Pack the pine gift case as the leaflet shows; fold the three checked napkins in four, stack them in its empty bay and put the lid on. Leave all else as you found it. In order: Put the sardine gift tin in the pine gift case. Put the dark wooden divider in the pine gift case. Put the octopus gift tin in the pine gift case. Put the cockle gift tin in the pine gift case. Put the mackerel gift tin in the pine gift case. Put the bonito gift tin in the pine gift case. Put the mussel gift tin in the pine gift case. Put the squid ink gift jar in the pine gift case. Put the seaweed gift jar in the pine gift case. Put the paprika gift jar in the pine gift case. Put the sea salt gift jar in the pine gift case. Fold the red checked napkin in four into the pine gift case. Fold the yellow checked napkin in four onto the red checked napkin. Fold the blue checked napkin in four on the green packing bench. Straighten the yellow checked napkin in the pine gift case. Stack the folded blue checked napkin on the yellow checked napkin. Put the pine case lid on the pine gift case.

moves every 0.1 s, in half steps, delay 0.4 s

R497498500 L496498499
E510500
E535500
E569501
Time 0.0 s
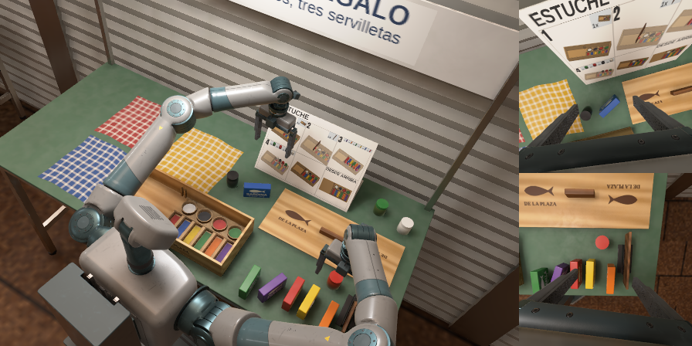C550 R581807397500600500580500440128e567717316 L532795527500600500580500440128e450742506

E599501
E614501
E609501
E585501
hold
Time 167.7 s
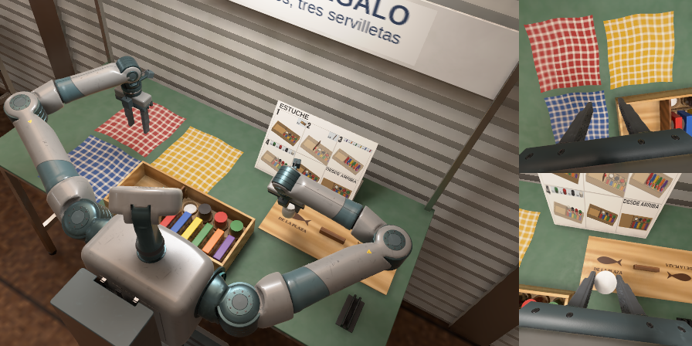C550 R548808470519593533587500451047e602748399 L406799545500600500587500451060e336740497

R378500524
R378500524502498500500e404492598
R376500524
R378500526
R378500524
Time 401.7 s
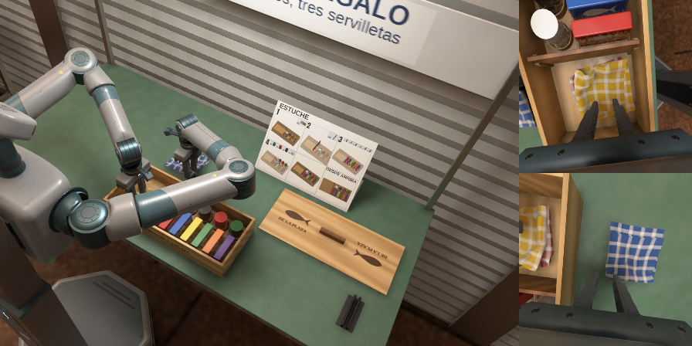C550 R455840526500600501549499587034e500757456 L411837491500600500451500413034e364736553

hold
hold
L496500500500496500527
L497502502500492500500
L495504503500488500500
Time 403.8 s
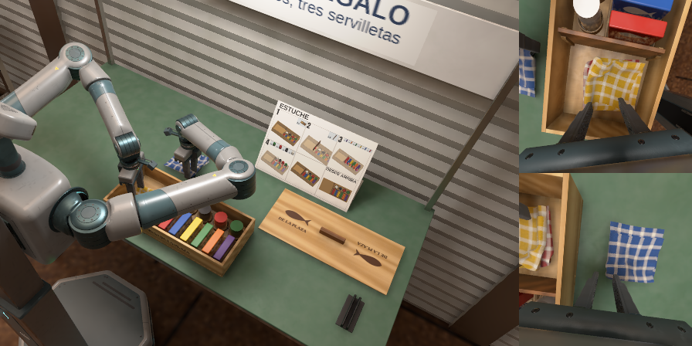C550 R455840526500600501549499587034e500757456 L409836495500600500484500401061e360733555

L496508505499482498500
L495514503499488498500
L495520503
L495522503
L498522501
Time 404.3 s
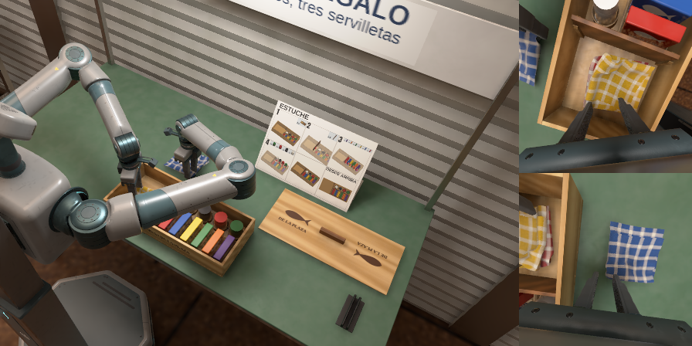C550 R455840526500600501549499587034e500757456 L408838497500600501498501400061e359734556

L497518499
L497514499
L497512499
L497510499
hold
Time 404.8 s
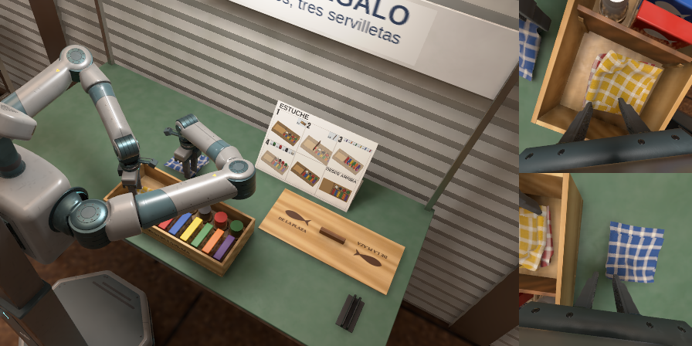C550 R455840526500600501549499587034e500757456 L407842498500600500504500400061e359737557

hold
L496502498500504500500
L495502496500508500504
L491502493500512500500
L491502493500512500504
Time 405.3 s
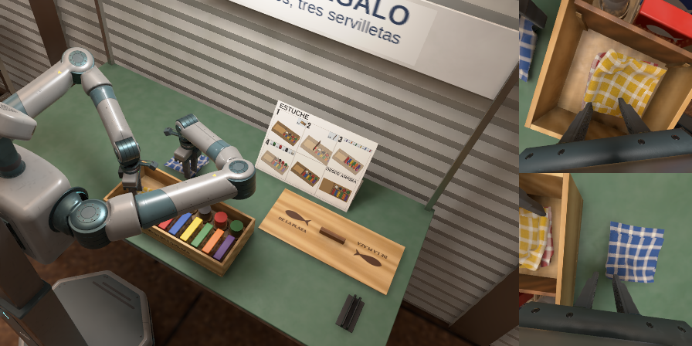C550 R455840526500600501549499587034e500757456 L407844498500600500504500400061e360739557

L491502493500512500500
L491502493500512500504e504496495
L491502493501512502500e503496498
L491502493501512502504
L491502493500510500500
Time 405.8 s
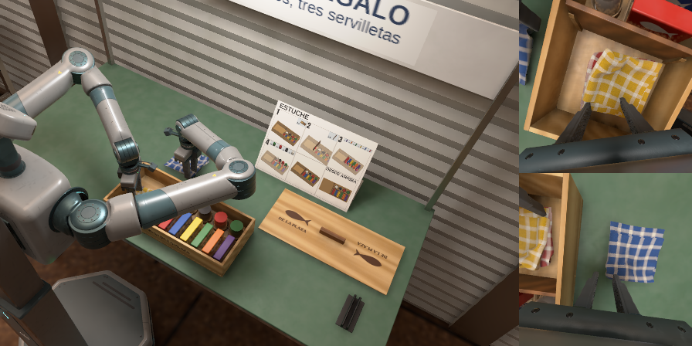C550 R455840526500600501549499587034e500757456 L407844497500600500498500400068e360739556

L491502493500510500504
hold
hold
hold
L496500498
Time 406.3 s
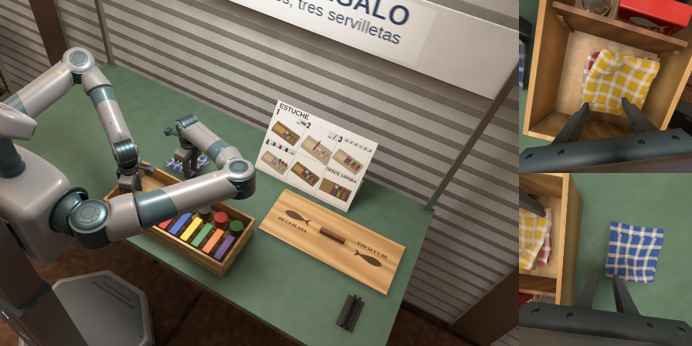C550 R455840526500600501549499587034e500757456 L406844496500600501490501401080e360739556

L496494498
L496484498
L496470498
L496458498
L497452499
L497450499
L497456499
